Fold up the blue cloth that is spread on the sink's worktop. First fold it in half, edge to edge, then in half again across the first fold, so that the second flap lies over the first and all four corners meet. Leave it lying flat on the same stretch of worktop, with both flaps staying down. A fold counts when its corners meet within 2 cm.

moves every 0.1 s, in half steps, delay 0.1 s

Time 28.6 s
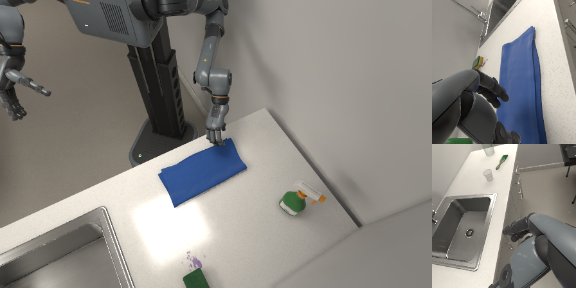C562 R370658365557565449418541460096t517487622i529606624m506607625r482607621e294646444 L508724379531594483544502590052t517488624i527419625m506419625r484419621e503667498

L430496425496524505500e530544429
L429498428496526505500
L427498432496528505500
L427500432496530505500
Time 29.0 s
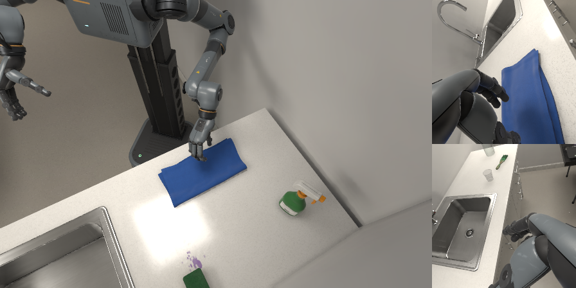C562 R370658365557565449418541460096t517487622i529606624m506607625r482607621e294646444 L493723363525594476559505580052t517488624i527419625m506419625r484419621e510677482

L426502430496530505500
L427506432496532505500
L426510434494532506500
L435512441494530506500e506512420
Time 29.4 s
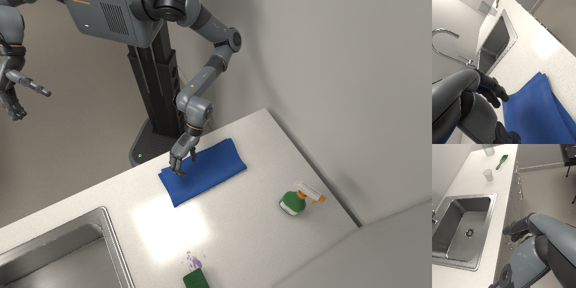C562 R370658364557565449418541460096t517487622i529606624m506607625r482607621e294646444 L477724347516594469576509564052t517488624i527419625m506419625r484419621e516681463

L444514449496526505500
L457514463498520504500
L471512475498514504500
L486506488
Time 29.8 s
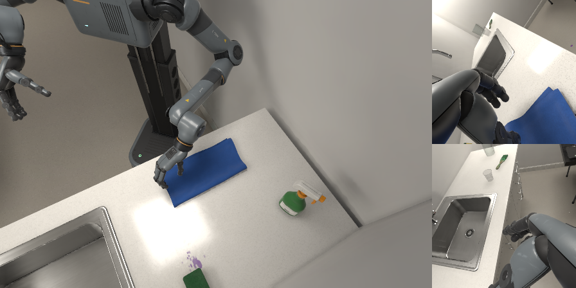C562 R370658364557565449418541460096t517487622i529606624m506607625r482607621e294646444 L465727337508593464586512550052t517488624i527419625m506419625r484419621e517683448

L496502498
hold
hold
L494504513502502496500
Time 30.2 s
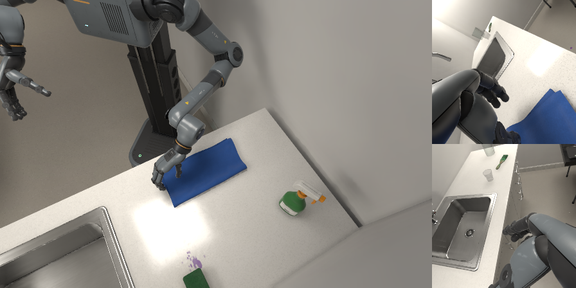C562 R370658365557565449418541460096t517487622i529606624m506607625r482607621e294646444 L464728336506593464586513549052t517488624i527419625m506419625r484419621e517683446

L486512527503502494500
L478526541506504490500
L475538548507504489500
L480542537505504492500
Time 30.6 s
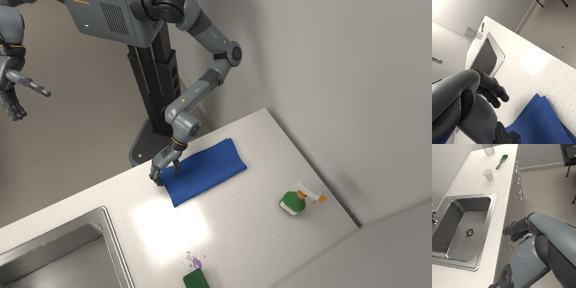C562 R370658364557565449418541460096t517487622i529606624m506607625r482607621e294646444 L461732343511594466588507547052t517488624i527419625m506419625r484419621e516684448

L489540521502502496500
L496532509
L499520503502500499500
L500510500
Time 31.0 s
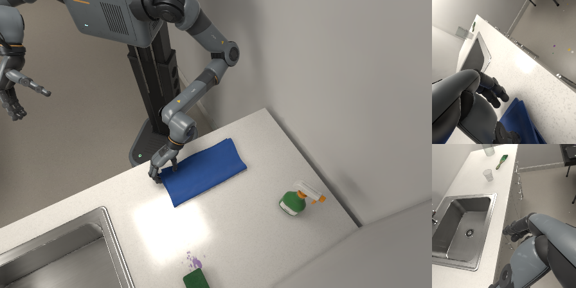C562 R370658364557565449418541460096t517487622i529606624m506607625r482607621e294646444 L459739347513594468589503546052t517488624i527419625m506419625r484419621e514686451

hold
hold
hold
L503500501t500493500i500505500m500505500r500505500
L505500501
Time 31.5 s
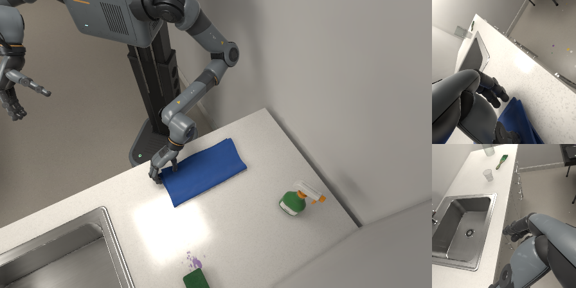C562 R370658365557565449418541460096t517487622i529606624m506607625r482607621e294646444 L459740347513594468589503546052t517488624i527419625m506419625r484419621e514686450

L506500503i500505500m500505500r500505500
L505500504t500496500i499506500m500505500r500505500
L505500504t500497500m500505500r500505500
L506500503t500497500i499506500m500505500r500506500
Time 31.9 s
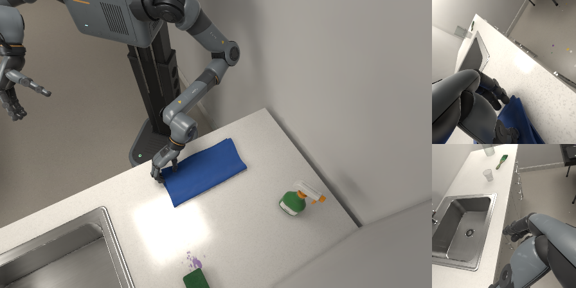C562 R370658364557565449418541460096t517487622i529606624m506607625r482607621e294646444 L460740348513594468589503546039t517481624i526425625m506425625r485425621e514685451

L505500501t500496500i499506500m500505500r500506500
L505500501t500496500i499506500m500505500r501506500
L504500502t500496500i499506500m500505500r501506500
L504500502t500496500i499506500m500505500r501506500
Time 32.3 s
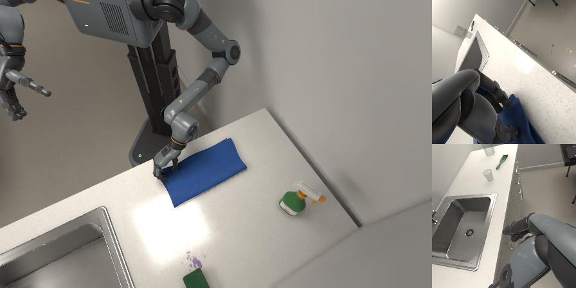C562 R370658365557565449418541460096t517487622i529606624m506607625r482607621e294646444 L461740348513594469589503546028t517477624i525433625m506431625r486432621e515684452

L504500502t500496500i499506500m500505500r501506500
L506500503t500495500i499507500m500505500r501506500
Lt500495500i499507500m500505500r501506500
L504500502t500495500i499507499m500505500r501506500
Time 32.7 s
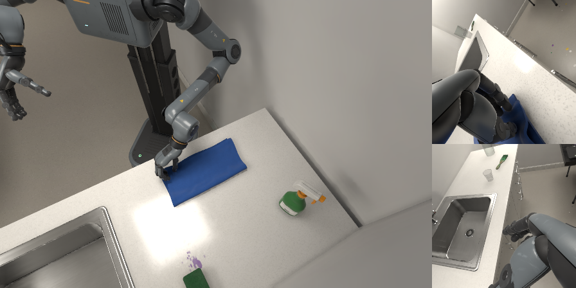C562 R370658365557565449418541460096t517487622i529606624m506607625r482607621e294646444 L462740349513594468589503546017t517472624i525440625m506438625r486440621e516684452

L504500502t500495500i499508499m500505500r501506500
L504500502t500495500i499507499m500505500r501506499
L504500502t500495500m500506500r501506499
L504500502t500494500i500504499m500506500r500505500
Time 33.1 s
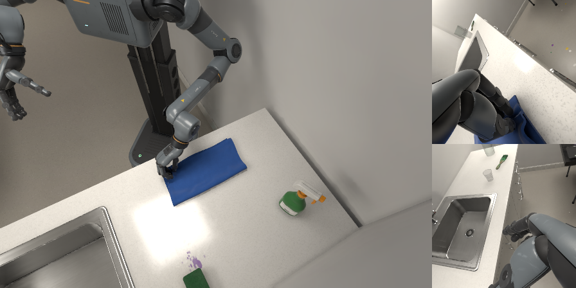C562 R370658365557565449418541460096t517487622i529606624m506607625r482607621e294646444 L463740349513594468589503546004t517466624i524448625m506444625r487447621e516683453

L504500502t500494500m500506500
L504500502t500493499i500503499m500506499
L504500502t500493499
Lt500492499
